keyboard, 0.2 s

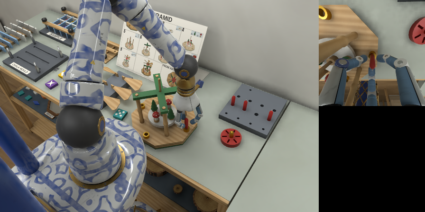R 36 804 683, -1 100 -1, 39 0 -92, 27, tips 0 -21 147, 19 11 146, -19 11 147. Base. Camera 879, -6 72 69, 100 8 0

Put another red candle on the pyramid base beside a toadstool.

> r9
